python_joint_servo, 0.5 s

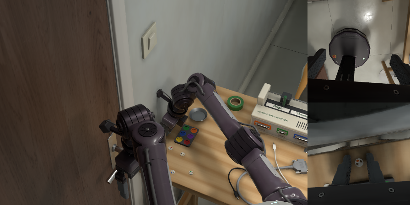R joints 74 37 -30 17 -73 -41 44, 665 -499 15, 27 3 -96, 10 -100 0, 26. L joints 166 -12 -138 76 -17 85 -154, 437 -81 386, 0 0 -100, 0 -100 0, 110. Torso joints 627. Camera -73 463 1439, 44 -53 -73, -79 -61 -4
right.servo_j([1.296, 0.648, -0.525, 0.293, -1.267, -0.718, 0.773])
right.gripper.move(0.026)
left.servo_j([2.890, -0.202, -2.406, 1.328, -0.298, 1.488, -2.681])
left.gripper.move(0.110)
torso.move(0.627)

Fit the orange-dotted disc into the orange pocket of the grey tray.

right.servo_j([1.295, 0.649, -0.525, 0.294, -1.269, -0.718, 0.774])
right.gripper.move(0.012)
